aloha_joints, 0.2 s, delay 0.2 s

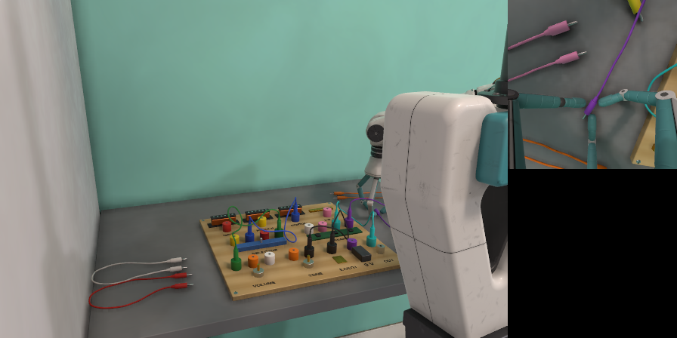R joints 97 57 -115 94 90 -68 -27, 599 -394 -21, 0 0 -100, 44 90 0, 25, tips 0 -19 167, 16 9 168, -16 9 168. Torso joints 333. Base. Camera -262 416 516, 86 -40 -31, -43 -90 -1
[1.689, 0.987, -2.006, 1.637, 1.579, -1.193, -0.476, 0.14, 0.000, -0.019, 0.167, 0.016, 0.009, 0.168, -0.016, 0.009, 0.168, 0.333, 0.000, 0.000, 0.000]

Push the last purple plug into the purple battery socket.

[1.687, 0.985, -2.007, 1.633, 1.579, -1.188, -0.477, 0.09, 0.000, -0.015, 0.168, 0.011, 0.007, 0.168, -0.011, 0.007, 0.168, 0.333, 0.000, 0.000, 0.000]
